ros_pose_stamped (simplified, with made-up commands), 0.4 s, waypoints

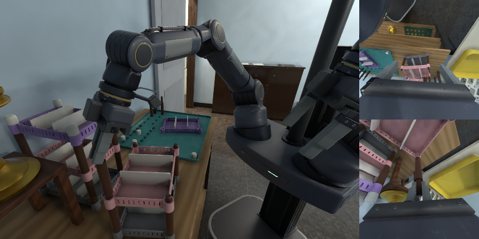R 698 -34 1050, 44 8 -89, -18 98 0, 13. L 337 158 1103, 29 -29 -91, 71 70 0, 110. Base. Camera 683 299 1273, -43 -79 -43, -88 48 0
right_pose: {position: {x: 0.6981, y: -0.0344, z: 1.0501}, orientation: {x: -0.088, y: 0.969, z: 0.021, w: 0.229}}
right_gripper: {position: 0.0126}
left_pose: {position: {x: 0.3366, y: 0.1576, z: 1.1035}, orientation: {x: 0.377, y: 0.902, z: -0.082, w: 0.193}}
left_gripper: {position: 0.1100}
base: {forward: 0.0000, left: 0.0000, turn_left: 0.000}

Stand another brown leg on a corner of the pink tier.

right_pose: {position: {x: 0.6986, y: -0.0344, z: 1.0388}, orientation: {x: -0.088, y: 0.969, z: 0.021, w: 0.229}}
right_gripper: {position: 0.0003}
left_pose: {position: {x: 0.3366, y: 0.1577, z: 1.1034}, orientation: {x: 0.377, y: 0.902, z: -0.082, w: 0.193}}
